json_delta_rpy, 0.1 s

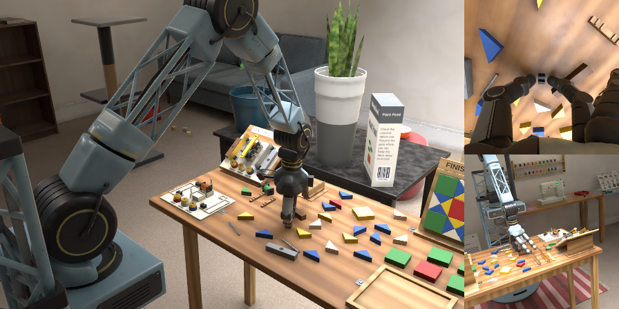R 702 -24 25, 3 2 -100, 88 47 4, 22, tips 0 -24 176, 30 125 157, 0 21 178, -30 123 158. Base. Camera -212 -713 754, 64 65 -41, 71 -71 -2

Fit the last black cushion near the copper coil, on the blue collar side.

{"arm": {"position": {"x": 0.0, "y": 0.0, "z": -0.5}, "grip": 0.12, "thumb": {"thumb_x": 0.0, "thumb_y": 2.1, "thumb_z": 0.0}, "middle": {"middle_x": 0.0, "middle_y": -2.0, "middle_z": -0.1}}}
